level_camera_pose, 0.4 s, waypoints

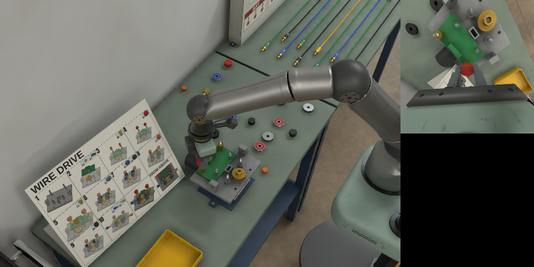R -6 1101 791, 0 100 0, 33 0 -94, 30. Base. Camera 1249, -1 78 63, 100 1 0
R498775448500600500533500406030 B500500500

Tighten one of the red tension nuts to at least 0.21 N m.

R498775448500600500497500400000
